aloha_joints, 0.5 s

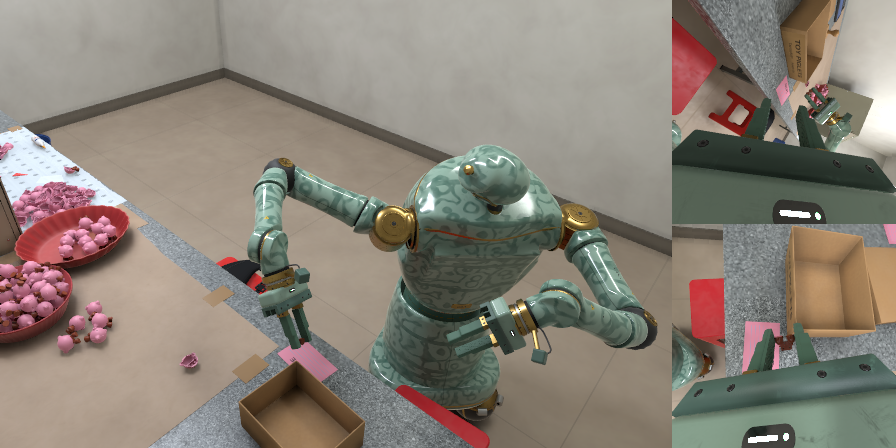R joints 78 120 -49 116 -65 61 -79, 492 -474 110, 56 32 -76, 74 -61 29, 28. L joints 104 8 -57 96 108 -75 102, 557 -159 157, 1 -86 -52, -1 -52 86, 36. Torso joints 50. Camera 1239 -470 945, -81 7 -58, 6 100 3
[1.820, 0.134, -0.993, 1.673, 1.879, -1.307, 1.781, 0.33, 1.358, 2.098, -0.853, 2.018, -1.133, 1.073, -1.379, 0.25, 0.050]

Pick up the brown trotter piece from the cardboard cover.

[1.553, -0.030, -0.983, 1.621, 1.446, -0.974, 1.304, 0.33, 1.203, 1.540, -0.449, 1.939, -1.446, 1.438, -1.686, 0.00, 0.050]
